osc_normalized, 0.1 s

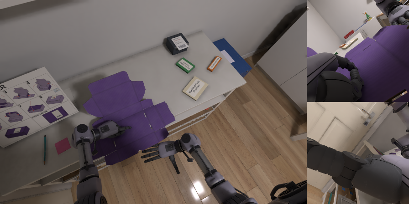R 272 -86 753, 8 39 -92, 18 90 40, 96, tips 121 0 40, 30 143 98, 5 153 102, -20 144 98, -44 120 88. L 480 61 805, 2 -36 -93, -7 93 -36, 0, tips 32 -78 95, 27 -112 120, 5 -40 64, -11 -37 58, -27 -36 54. Base. Camera 215 -25 1662, 38 -18 -91, -42 -91 0

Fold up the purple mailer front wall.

[0.012, -0.001, 0.057, -0.014, 0.007, 0.000, -1.00, 0.000, 0.000, 0.000, 0.000, 0.000, 0.000, 0.000, 0.000, 0.000, 0.000, 0.000, 0.000, 0.000, 0.000, 0.000, 0.000, 0.000, 0.000, 0.000, 0.000, 0.000, 1.00, 0.000, 0.000, 0.000, 0.000, 0.000, 0.000, 0.000, 0.000, 0.000, 0.000, 0.000, 0.000, 0.000, 0.000, 0.000, 0.000, 0.000, 0.000]
